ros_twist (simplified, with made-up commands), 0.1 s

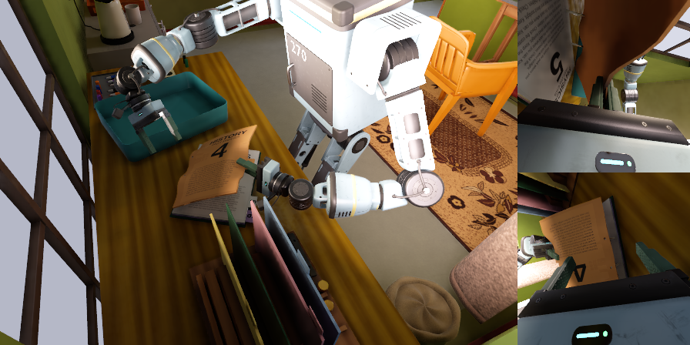R 586 -10 153, -21 64 -74, 65 -48 -59, 110. L 397 151 130, 49 -87 0, 0 0 100, 5. Base. Camera 664 774 813, -32 -61 -73, -90 44 2

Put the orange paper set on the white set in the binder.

right_twist: {linear: {x: 0.000, y: 0.000, z: 0.000}, angular: {x: 0.00, y: 0.00, z: 0.00}}
right_gripper: {position: 0.110}
left_twist: {linear: {x: -0.003, y: 0.004, z: -0.032}, angular: {x: 0.00, y: 0.00, z: 0.00}}
left_gripper: {position: 0.000}
cmd_vel: {linear: {x: 0.000, y: 0.000}, angular: {z: 0.00}}
